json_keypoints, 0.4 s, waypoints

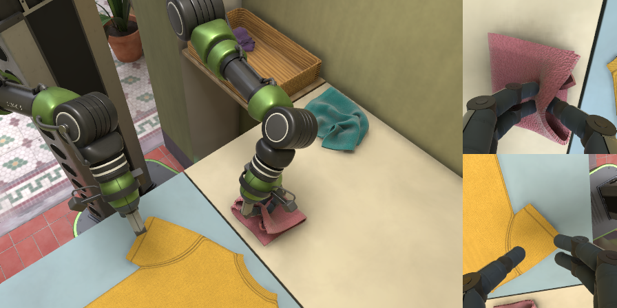R 331 -228 113, 0 0 -100, -91 42 0, 33, tips 0 -26 145, 12 24 147, -12 24 146. L 521 -41 58, 4 11 -99, -32 -94 -12, 0, tips 0 8 143, 12 -9 145, -12 -9 145. Base. Camera 683 -412 776, -33 51 -79, 84 54 0
{"right": {"points": [330.5, -228.0, 232.7, 354.6, -239.5, 112.8, 306.8, -217.3, 112.6], "thumb": [0.0, -25.5, 145.4], "index": [11.5, 24.2, 146.6], "middle": [-11.5, 24.3, 146.5]}, "left": {"points": [515.7, -53.6, 177.7, 517.7, -50.1, 57.3, 524.2, -30.9, 59.7], "thumb": [0.0, 8.4, 142.7], "index": [11.5, -9.3, 145.2], "middle": [-11.5, -8.8, 144.8]}, "base": [0.0, 0.0, 0.000]}

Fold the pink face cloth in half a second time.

{"right": {"points": [333.2, -224.8, 232.0, 356.1, -235.6, 111.9, 309.2, -213.7, 112.1], "thumb": [0.0, -25.1, 145.3], "index": [11.5, 23.9, 146.5], "middle": [-11.5, 24.0, 146.4]}, "left": {"points": [515.7, -53.9, 180.2, 518.3, -48.4, 60.0, 524.6, -29.6, 62.6], "thumb": [0.0, 1.7, 139.7], "index": [11.5, -3.7, 142.9], "middle": [-11.5, -3.3, 142.6]}, "base": [0.2, -0.2, 0.000]}
